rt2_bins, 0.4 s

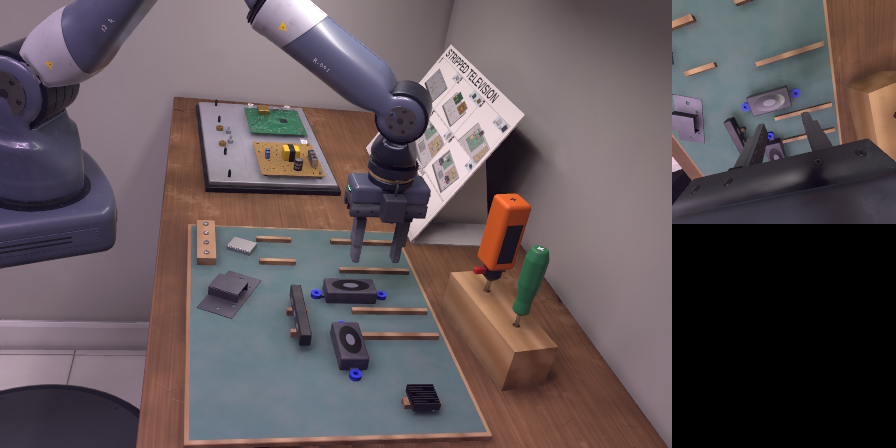R 463 -367 104, 1 1 -100, 94 -35 1, 50. Base. Camera -112 -1053 635, 51 71 -48, 85 -51 14

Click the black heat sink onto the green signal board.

0 106 40 125 128 129 126 138 128 128 128
